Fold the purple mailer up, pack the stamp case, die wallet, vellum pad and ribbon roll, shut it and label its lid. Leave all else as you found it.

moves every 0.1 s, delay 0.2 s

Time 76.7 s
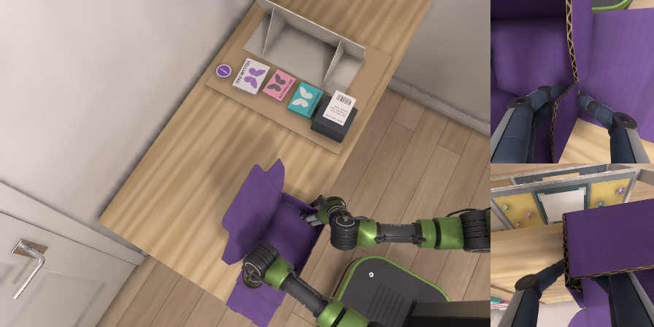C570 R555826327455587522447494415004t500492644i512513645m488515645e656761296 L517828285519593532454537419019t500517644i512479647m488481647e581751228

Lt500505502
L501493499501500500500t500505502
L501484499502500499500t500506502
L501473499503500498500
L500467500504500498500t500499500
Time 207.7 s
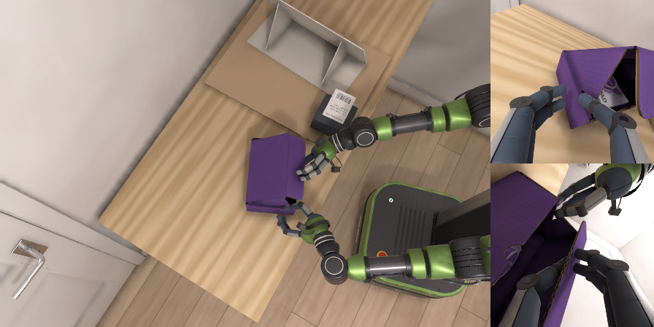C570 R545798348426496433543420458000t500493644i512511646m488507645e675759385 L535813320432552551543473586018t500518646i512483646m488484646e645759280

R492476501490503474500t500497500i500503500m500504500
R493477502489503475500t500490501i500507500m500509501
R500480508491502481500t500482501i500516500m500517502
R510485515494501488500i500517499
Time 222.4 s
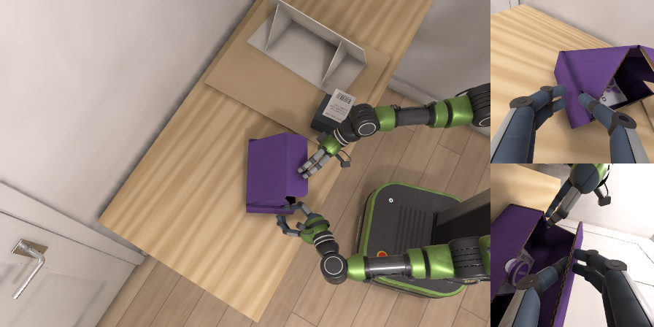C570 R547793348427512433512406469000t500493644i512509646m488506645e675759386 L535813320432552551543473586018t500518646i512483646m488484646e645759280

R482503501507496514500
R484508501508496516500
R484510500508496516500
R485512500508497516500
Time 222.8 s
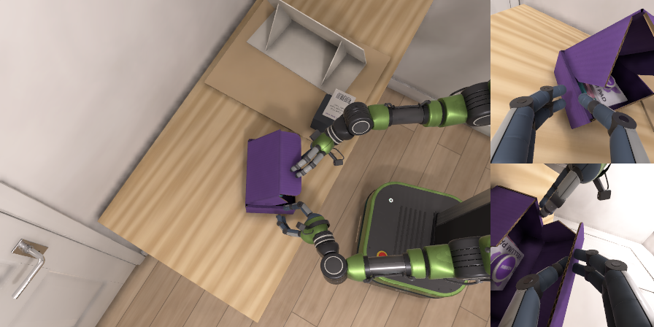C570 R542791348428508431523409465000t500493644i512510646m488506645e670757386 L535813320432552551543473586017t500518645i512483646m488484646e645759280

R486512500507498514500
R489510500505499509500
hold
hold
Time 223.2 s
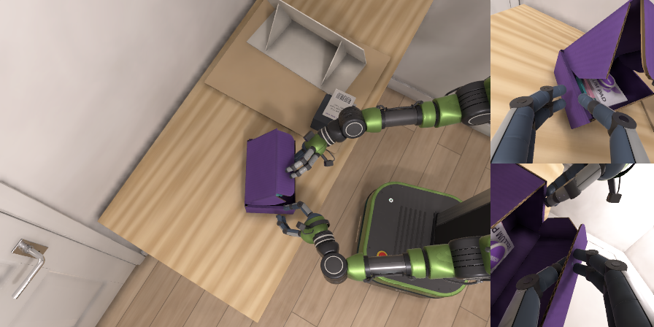C570 R537793349430500428541418461000t500492644i512510646m488507645e666756386 L535813320432552551543473586017t500518645i512483646m488484646e645759280

R497505499502500500500
Lt500496500
R498505499502500499500
R496506499503500501500
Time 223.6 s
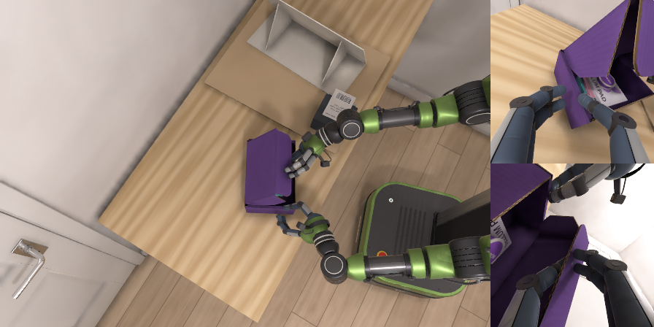C570 R536793349430497428545420460000t500492644i512509646m488508645e665755386 L535813320432552551543473586017t500518645i512483646m488484646e645759280

R494507499505499505500i500476487m500483493
R492509499506499509500
R490510499506499511500 Lt500496499
R491510500506500509500
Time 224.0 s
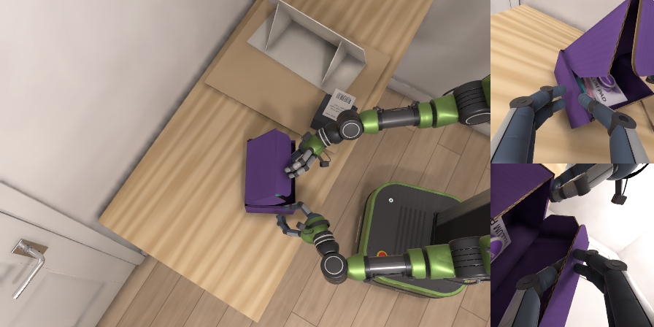C570 R536794349431496428547422459000t500492645i512509646m488508645e664755386 L535813320432552551543473586017t500518646i512483646m488484646e645759280

R493509500
Lt500497500
hold
hold
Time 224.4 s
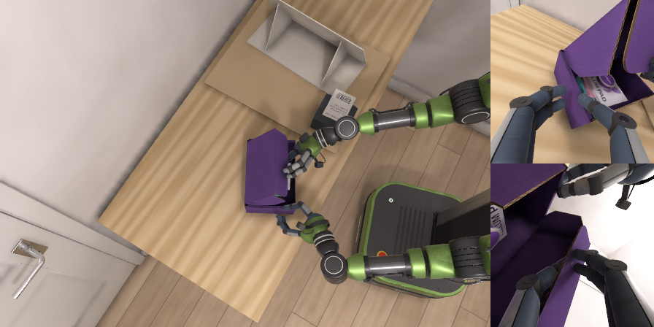C570 R534795349432491427556430456000t500492645i512509646m488508645e661754385 L535813320432552551543473586017t500518645i512483646m488484646e645759280

hold
Ri500475487m500483494
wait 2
R500502498500500493500
R503499498498500487500
R505496499496500482500
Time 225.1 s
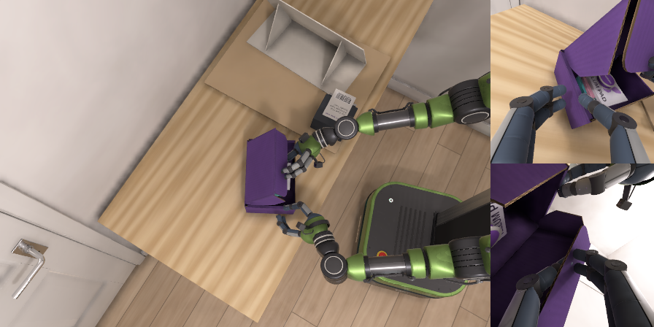C570 R534795349432491427557431456000t500492645i512509646m488508645e660754385 L535813320432552551543473586018t500518645i512483646m488484646e645759280

R506493500495501479500
R507491500494501478500
R507490500494502477500t500526484m500485494
R506488500494502478500
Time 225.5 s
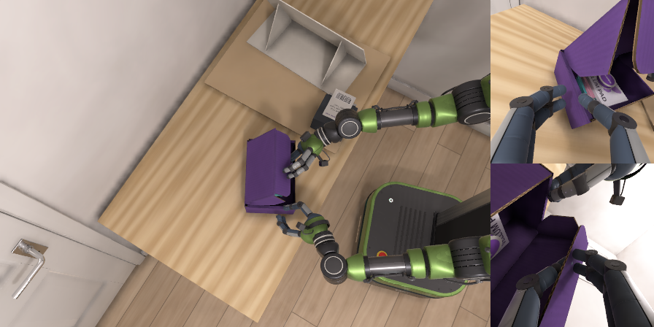C570 R536792348432498427545420461000t500492645i512508646m488507645e664755386 L535813320432552551543473586018t500518645i512483646m488484646e645759280

R505487500493502478500
R504490500494502482500
R502494500
hold
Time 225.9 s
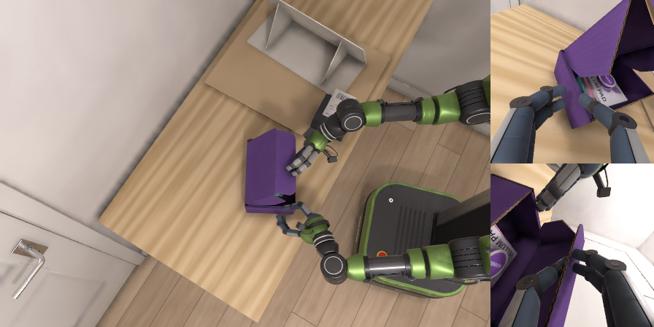C570 R538788349432510427522408467000t500492645i512508646m488506646e665756386 L535813320432552551543473586018t500518645i512483646m488484646e645759280

hold
hold
Rt500524485i500477487m500488494
Rt500512494i500488495m500494498
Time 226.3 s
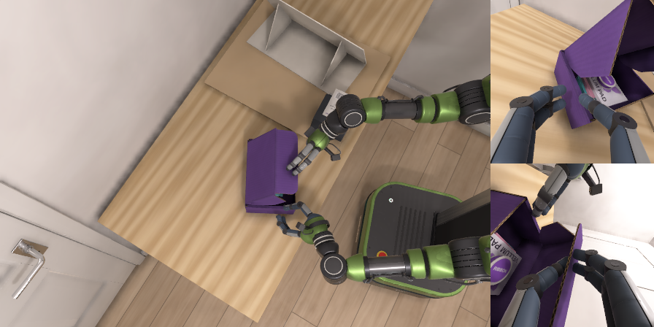C570 R539787349432514428513405470000t500492644i512508646m488506646e665756386 L535813320432552551543473586018t500518645i512483646m488484646e645759280

Rt500499500i500500501m500501500
Rt500498500i500501500m500502500
Rt500498500i500503500m500503500 Lt500496500
Rt500497500i500504500m500504500
Rt500491500i500509500m500510500
Rt500483500i500519499m500517500
Rt500477501i500528499m500524501 Lt500495500
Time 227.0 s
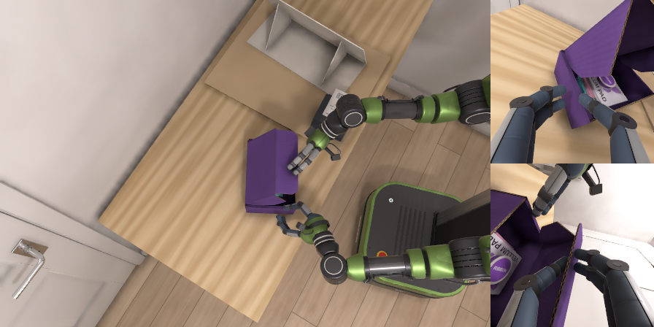C570 R539787349432514428513406470005t500489645i512512646m488509646e665756386 L535813320432552551543473586018t500519646i512483646m488484646e645759280

Rt500482500i500519500m500520500
Rt500489500i500509500
hold
Rm500502500 Lt500495499
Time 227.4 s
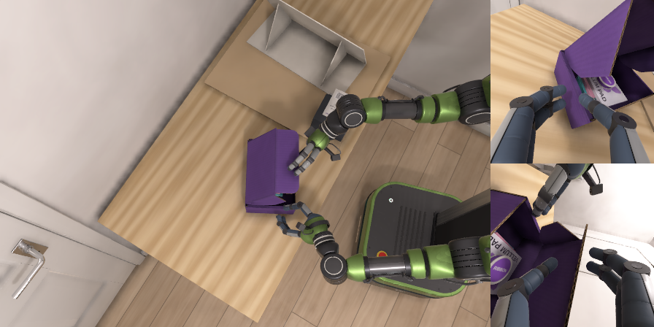C570 R539787349432514428513406470050t500467646i512536646m488531647e665756386 L535813320432552551543472586018t500518646i512483646m488484646e646759280

R502500503
R508499509
R512498514
R515497516
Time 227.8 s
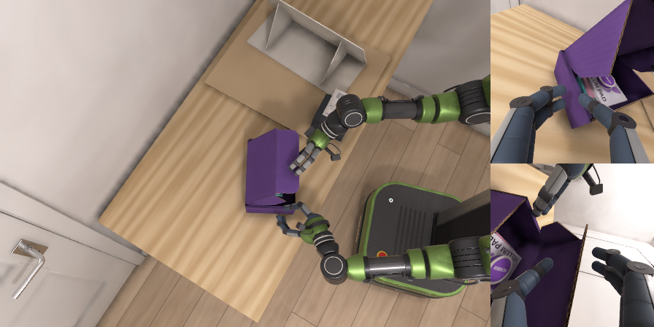C570 R539787349432514428513406470057t500462645i512537646m488537646e665756386 L535813320432552551543472586018t500518646i512483646m488484646e646759280

R515497516
R515498516
R521491510499502495500
R531481499498504487500
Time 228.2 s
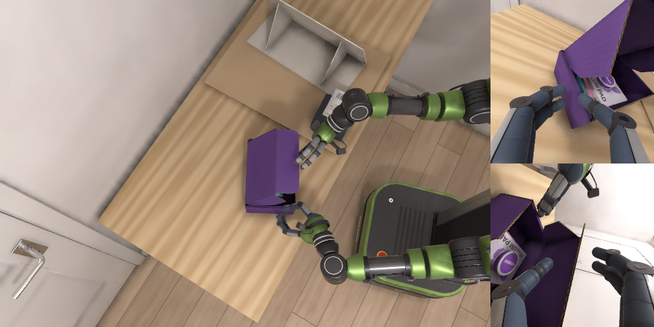C570 R544786354432514428513406470058t500462645i512537646m488537646e670757388 L535813320432552551543472586018t500518646i512483646m488484646e645759280

R530470486497508479500
R518463474498512475500
R499461468500518474500
R482462465502522474500
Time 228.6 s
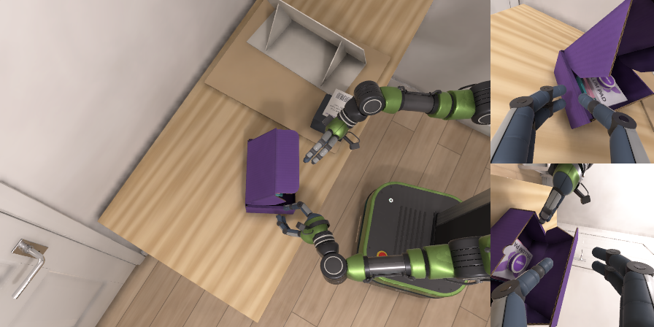C570 R553780355431521431500404471058t500462645i512537646m488537646e677759387 L535813320432552551543473586017t500518645i512483646m488484646e645759280

R470468471503527476500
R464477479505530479500
R465491495506532482500
R469505511507533485500 Lt500496499
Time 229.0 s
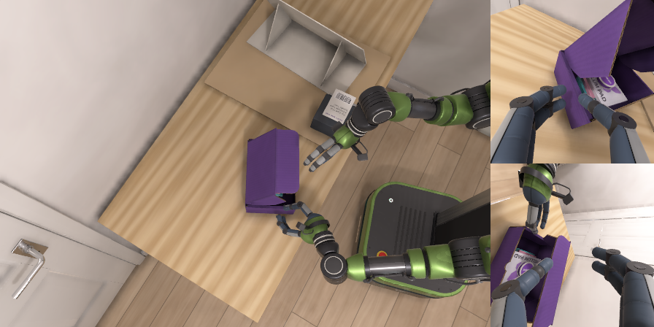C570 R550768344426543448465410475058t500462645i512537646m488537646e666756382 L535813320432552551543473586018t500518645i512483646m488484646e645759280

R478512518505526490500
R487509514503516495500
hold
Lt500495500
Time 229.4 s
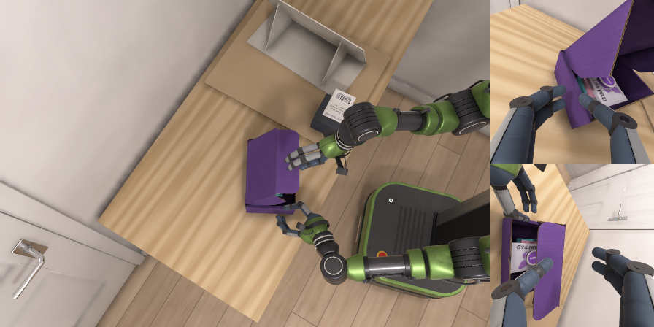C570 R540768346422560480442420486058t500462645i512537646m488537646e652748375 L535813320432552551543472586018t500519645i512483646m488484646e646759280

hold
Lt500495500
R499502500500500499500
R498509500
R497515501500500498500
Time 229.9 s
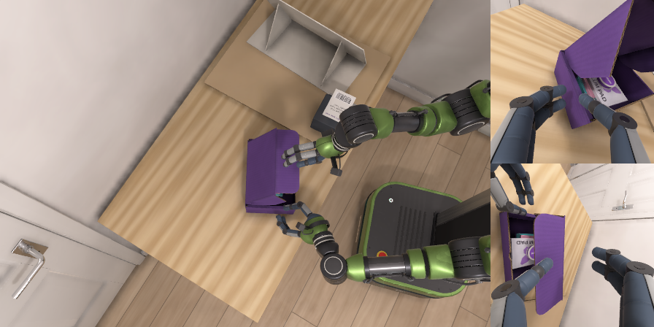C570 R539769348422561485440421489058t500462645i512537646m488537646e650748375 L535813320432552551543472586018t500519646i512483646m488484646e645759280

R497520501501501497500 Lt500494499
R498521501501501497500
R501521500501501497500
R505520500500500497500
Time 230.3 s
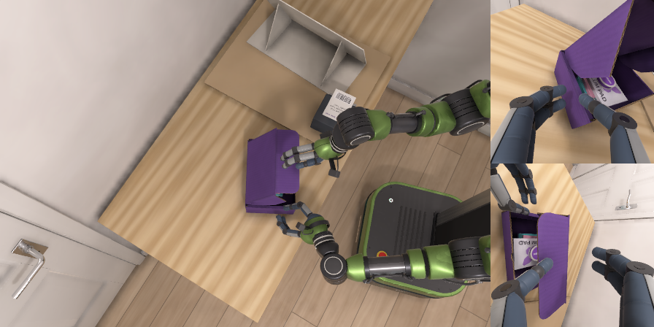C570 R538773348423563486438422489058t500462645i512537646m488537646e650747375 L535813320432552551543472586018t500519646i512483646m488484646e645759280

R508520500500500497500
R509520500
R508520500500500498500t500499500
R506520500
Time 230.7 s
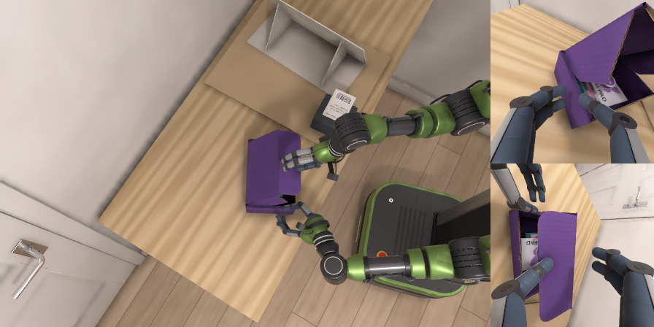C570 R540779348426566487436424488057t500462645i512537646m488537646e651748375 L535813320432552551543472586018t500518645i512483646m488484646e645759280

R504519500
R503519500
R500519500
R498517500500500501500
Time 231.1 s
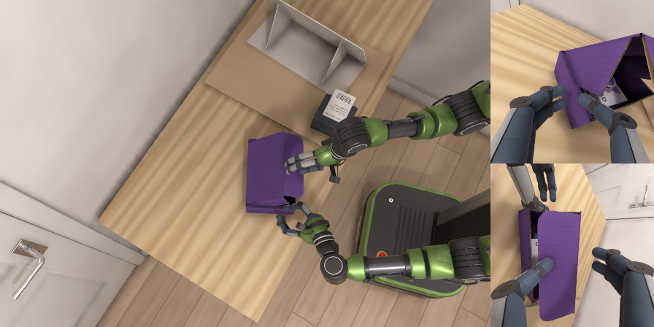C570 R542786347427567487434426488058t500462645i512537646m488537646e653749375 L535813320432552551543472586018t500518645i512483646m488484646e645759280

R496517501
R495516501500500501500 Lt500494500
R493514501500500502500
R491512501
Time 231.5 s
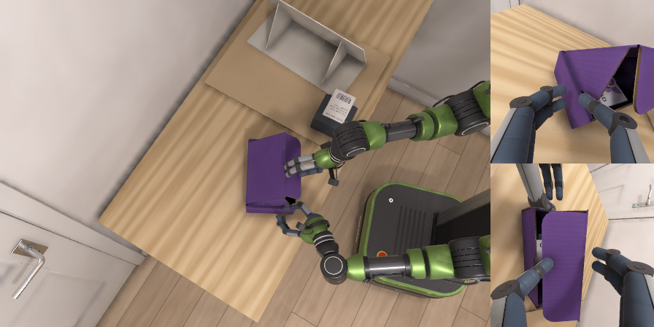C570 R542792347426566487435425488057t500462645i512537646m488537646e654750375 L535813320432552551543473586018t500518645i512483646m488484646e645759280

R490511501 Lt500494499
R490510501499500501500
R493508501t500498501i500499501
R495505500500500501500
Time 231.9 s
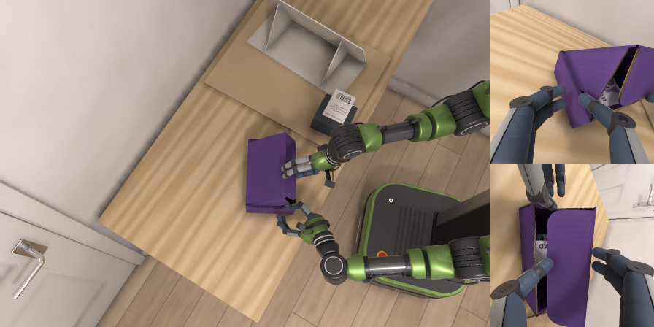C570 R540796347425565487436424488058t500462645i512538646m488537646e653749375 L535813320432552551543473586018t500518646i512483646m488484646e646759280

hold
Ri500497500
hold
Rt500499500i500498500m500499500
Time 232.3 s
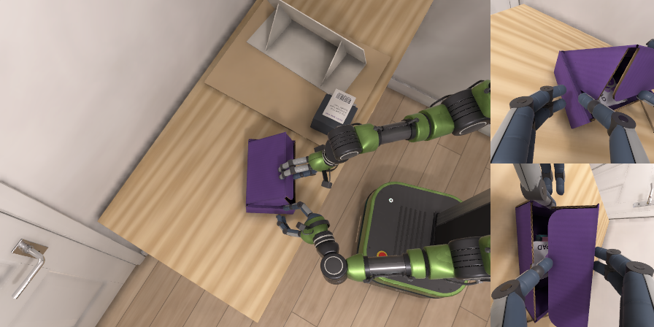C570 R538797348425564487437424489059t500462646i512539647m488537646e652749375 L535813320432552551543473586017t500518646i512483646m488484646e645759280

R496503501500500498500t500505500i500499500m500495500
R493505502500500496500
R491508502501500493500t500505499i500500499m500500501 Lt500495498
R492510501502500492500t500506499m500501500
R494511501502500491500t500505500
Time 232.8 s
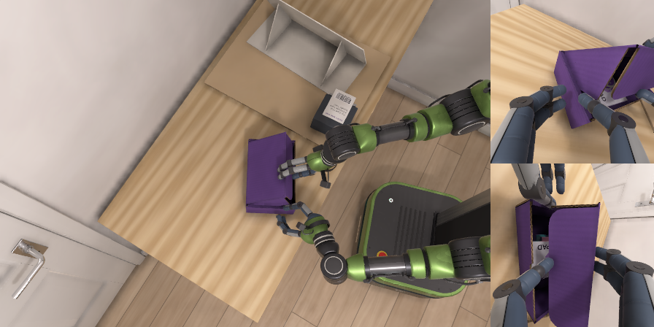C570 R538798348426566487435425489056t500464646i512539647m488536647e651748375 L535813320432552551543473586017t500518646i512483646m488484646e645759280

R497511501502500491500t500505500i500499500
R499511501501500491500t500501500
R501511501501500491500t500503499i500493500m500493499
R502512500501500490500i500491500m500491499
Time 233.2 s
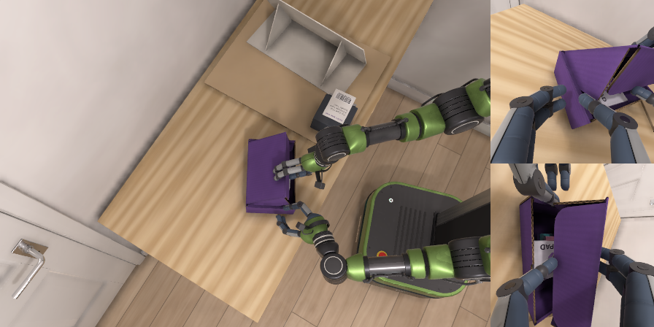C570 R536801348433573488428432487055t500470645i512543646m488540647e644743373 L535813320432552551543473586018t500518645i512483646m488484646e645759280

R503513500502500489500i500489500
R504515500502500489500t500502500i500488500m500488500 Lt500494500
R505516500502500489500t500503500i500486500m500486500
R505517500502499489500t500505499i500487500m500487500
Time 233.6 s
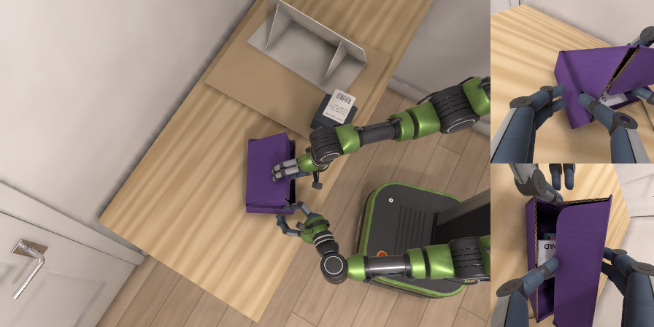C570 R536801348439579489422439487056t500471644i512546646m488543646e639739372 L535813320432552551543473586018t500518645i512483646m488484646e645758280

R502512501502499492500i500492500m500491500
R499502501501500495500t500504499
hold
hold
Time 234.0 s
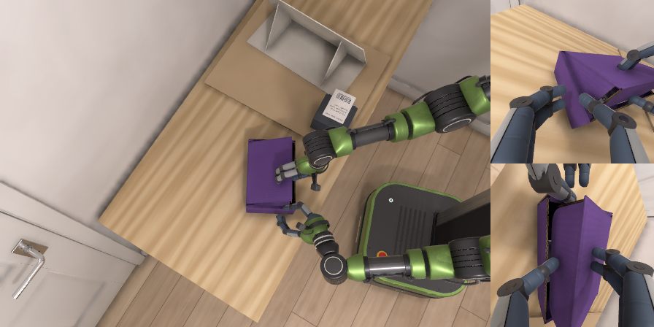C570 R538806348448585491417447485046t500472644i512537646m488534646e635735371 L535813320432552551543472586018t500518646i512483646m488484646e646759280

R498501501
hold
hold
R504500502500500499500
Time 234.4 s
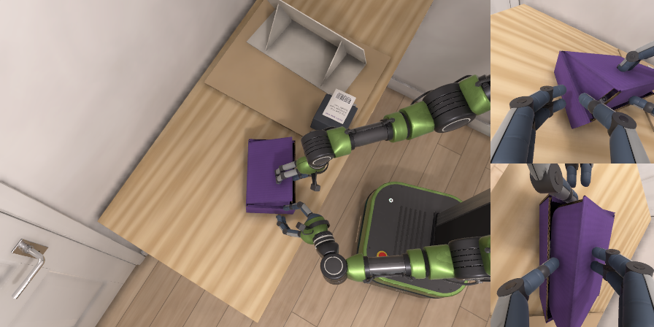C570 R538806348449586491416448485047t500472644i512537646m488535647e633734371 L535813320432552551543472586018t500518646i512483646m488484646e645759280

R509499504
R513502506500500498500
R514506507500500497500t500504500i500497500m500496499
R513512507i500495500m500495499 Lt500494498
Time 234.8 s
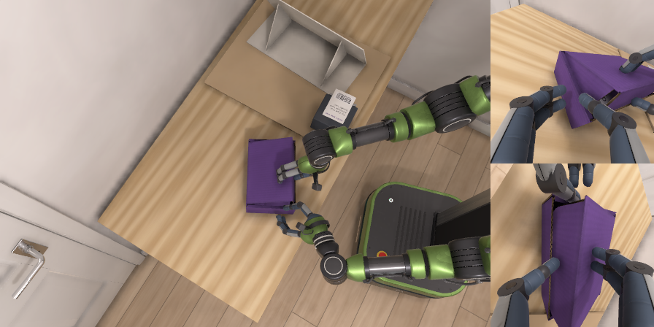C570 R540805348450586491415449485045t500474644i512537646m488535647e635735371 L535813320432552551543472586018t500518646i512483646m488484646e646759280

R511515507m500494499
R508519506t500501500
R506520506
R505522505500500500500i500495499 Lt500493498
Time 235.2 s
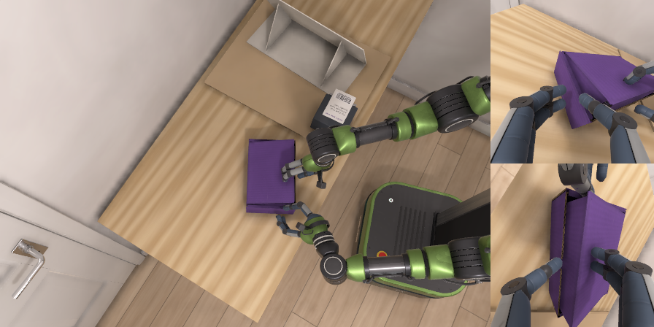C570 R544809350451587491414451485042t500476644i512536647m488535646e638739373 L535813320432552551544472586018t500519645i512483646m488484646e645759280

R503519505t500501500m500493499
R501511502i500497500m500495500 Lt500492499
Rt500501500
Ri500497500m500494500
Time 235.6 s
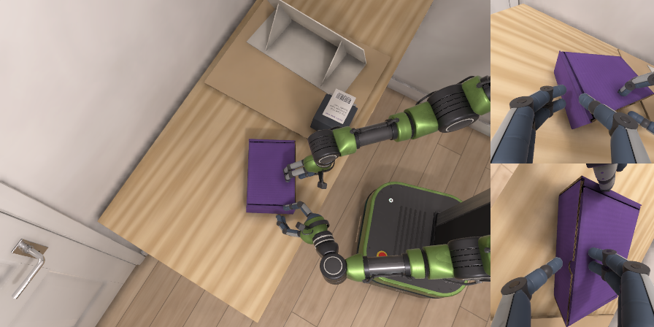C570 R545815352451587491415450485037t500477644i512532646m488531646e639740373 L535813320432552551544472586018t500518645i512483646m488484646e645759280

R499501500500500500500t500494501i500496500m500496500 L499501500500500500500
Rm500495500
Rt500495501i500497501m500495500 L499501500
hold
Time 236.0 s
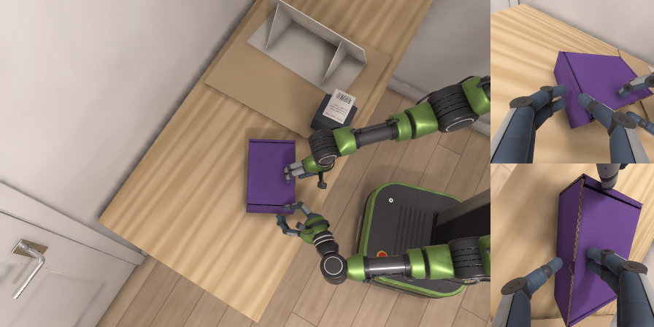C570 R545815352451587491415450485037t500475645i512529646m488530647e639740373 L535813320432552552544471585017t500517646i512483646m488484646e645759280

R502499500m500497500 Lt500495499
Rm500497500 Lt500496499
R502501500 L502506500498499499500
R502503499 L503513500496499499500t500497499
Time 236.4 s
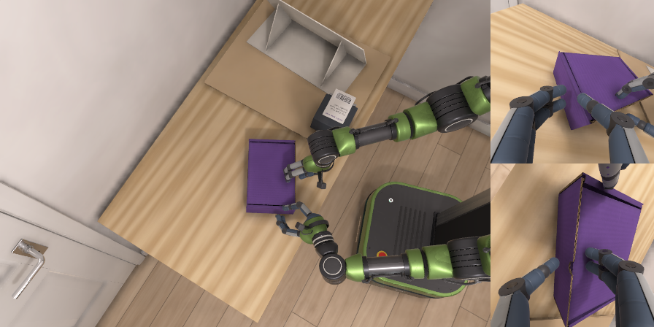C570 R545815352451587491415450485038t500472645i512528647m488527647e640740374 L535813320432552552544472585016t500516646i512483646m488484646e646759280

R502504499 L504515499496499498500
Ri500500499 Lt500497499
R501500500 L504512500497500498500t500497499
R500495500 L504508500
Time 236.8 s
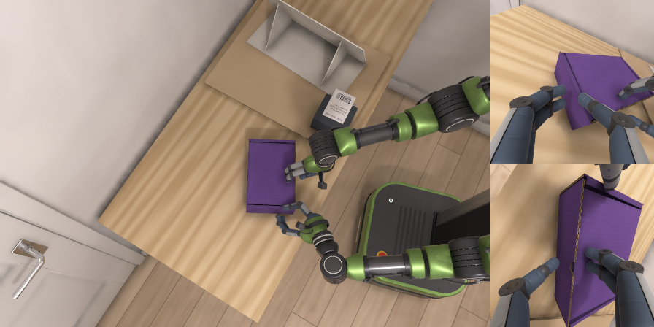C570 R545815352450586491415450485039t500472645i512528647m488528647e640740373 L534813320432552551543473586017t500517646i512483646m488484646e646758280

R501488500500500501500m500496499 L504503500
R501480500500501504500 L504499501
R503475501499501507500m500501500 L504492501
R504472501499500509500 L504485500
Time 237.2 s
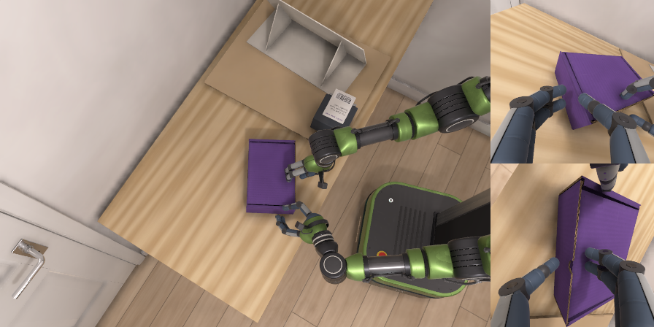C570 R545814352450586491415449485037t500472645i512527646m488525647e641741374 L534813320432554550543473586017t500518645i512483646m488484646e646759280

R504477501499500508500m500502500 L503483500t500499499
R503486501 Lt500502500
Lt500503501
Lt500503501
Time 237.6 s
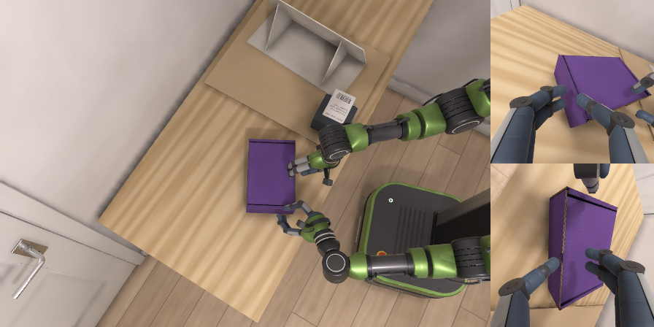C570 R546805352443581491420442486038t500472645i512527646m488527647e648746375 L535809320433555550543474587014t500515644i512483646m488484646e649759280

hold
L501499500
hold
hold
